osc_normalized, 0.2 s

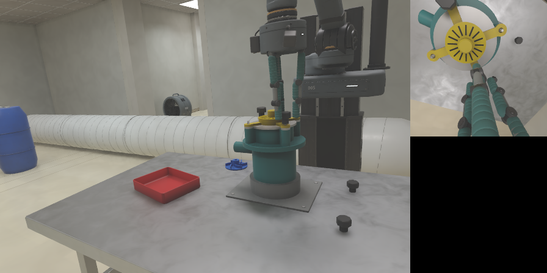R 568 0 992, -1 1 -100, -93 37 1, 33. Camera 1204 192 1104, -81 -54 -23, -54 84 -9

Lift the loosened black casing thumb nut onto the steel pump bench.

[-0.004, 0.002, -0.001, -0.005, 0.005, -0.717, 0.48]
